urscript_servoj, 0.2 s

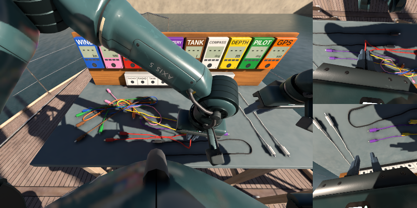R joints 96 88 -83 136 -95 86 -133, 362 -333 148, 35 -1 -94, 0 100 -1, 31. L joints 123 -11 -109 107 -73 61 -82, 294 -114 98, 17 -3 -98, 21 98 1, 3. Torso joints 361. Base. Head 0 46. Camera 110 0 440, 70 0 -72, 0 -100 0
servoj([1.6840, 1.5428, -1.4485, 2.3685, -1.6633, 1.4981, -2.3161]) # right
rq_move(183) # right
servoj([2.1516, -0.1853, -1.8942, 1.8653, -1.2754, 1.0658, -1.4323]) # left
rq_move(248) # left
set_torso([0.361])
set_base([0.000, 0.000, 0.0000])
set_head([-0.0005, 0.8013])

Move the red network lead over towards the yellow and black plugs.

servoj([1.6833, 1.5426, -1.4491, 2.3688, -1.6639, 1.4969, -2.3158]) # right
servoj([2.0661, -0.2892, -1.9829, 1.8032, -1.3693, 0.9903, -1.3715]) # left
rq_move(255) # left
set_base([0.000, 0.000, 0.0001])
